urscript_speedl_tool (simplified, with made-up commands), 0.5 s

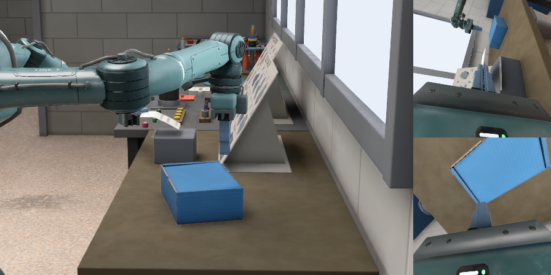R 37 355 1381, -1 100 1, 14 -1 99, 0. L -177 377 1872, 53 1 -85, 0 100 2, 0. Base. Camera 1305, 0 23 97, 100 0 0

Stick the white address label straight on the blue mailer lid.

right: speedl(in_tool([0.000, 0.000, 0.000, 0.00, 0.00, 0.00]), a=5)
right: rq_move(246)
left: speedl(in_tool([0.064, -0.049, 0.162, 0.01, -0.15, -0.01]), a=5)
left: rq_move(244)
set_base([0.000, 0.000, 0.000])
